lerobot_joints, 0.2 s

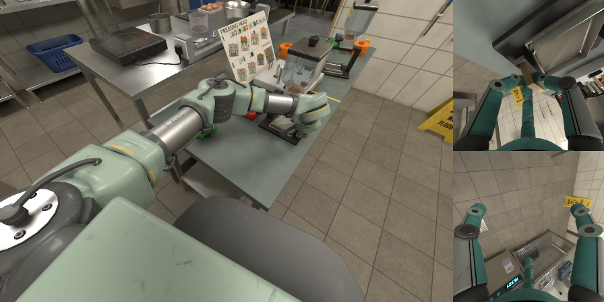R joints 126 65 -69 117 -150 157 -147, 403 -372 453, 54 -13 -83, 51 -74 44, 142, tips 0 -82 147, 71 41 147, -71 41 147. L joints 81 6 -95 67 -149 74 129, 693 -25 55, 57 -7 -82, 20 98 6, 6, tips 0 17 146, 5 -6 144, -6 -5 144. Torso joints 313. Base. Head 27 52. Camera 93 31 560, 55 28 -79, 45 -89 0
{"right_j1.pos": 125.9, "right_j2.pos": 64.6, "right_j3.pos": -68.9, "right_j4.pos": 117.2, "right_j5.pos": -150.3, "right_j6.pos": 157.1, "right_j7.pos": -146.6, "right_grip.pos": 100, "right_thumb_x.pos": 0.0, "right_thumb_y.pos": -81.8, "right_thumb_z.pos": 146.7, "right_index_x.pos": 70.7, "right_index_y.pos": 40.8, "right_index_z.pos": 146.7, "right_middle_x.pos": -70.7, "right_middle_y.pos": 40.8, "right_middle_z.pos": 146.7, "left_j1.pos": 81.1, "left_j2.pos": 5.6, "left_j3.pos": -95.1, "left_j4.pos": 67.2, "left_j5.pos": -148.7, "left_j6.pos": 74.4, "left_j7.pos": 129.0, "left_grip.pos": 4, "left_thumb_x.pos": 0.0, "left_thumb_y.pos": 16.7, "left_thumb_z.pos": 146.2, "left_index_x.pos": 5.4, "left_index_y.pos": -5.5, "left_index_z.pos": 144.3, "left_middle_x.pos": -6.2, "left_middle_y.pos": -5.5, "left_middle_z.pos": 143.8, "t1.pos": 312.7, "forward.pos": 0.0, "left.pos": 0.0, "turn_left.pos": 0.0, "pan.pos": 26.6, "tilt.pos": 52.0}

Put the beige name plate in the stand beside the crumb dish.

{"right_j1.pos": 125.9, "right_j2.pos": 64.6, "right_j3.pos": -68.9, "right_j4.pos": 117.2, "right_j5.pos": -150.3, "right_j6.pos": 157.1, "right_j7.pos": -146.6, "right_grip.pos": 100, "right_thumb_x.pos": 0.0, "right_thumb_y.pos": -81.8, "right_thumb_z.pos": 146.7, "right_index_x.pos": 70.7, "right_index_y.pos": 40.8, "right_index_z.pos": 146.8, "right_middle_x.pos": -70.7, "right_middle_y.pos": 40.8, "right_middle_z.pos": 146.8, "left_j1.pos": 80.2, "left_j2.pos": 5.4, "left_j3.pos": -95.1, "left_j4.pos": 66.5, "left_j5.pos": -149.2, "left_j6.pos": 73.6, "left_j7.pos": 129.3, "left_grip.pos": 2, "left_thumb_x.pos": 0.0, "left_thumb_y.pos": -3.8, "left_thumb_z.pos": 135.2, "left_index_x.pos": -6.6, "left_index_y.pos": 10.3, "left_index_z.pos": 133.1, "left_middle_x.pos": 4.9, "left_middle_y.pos": 10.1, "left_middle_z.pos": 133.6, "t1.pos": 312.7, "forward.pos": -0.1, "left.pos": 0.1, "turn_left.pos": 0.0, "pan.pos": 26.5, "tilt.pos": 52.0}
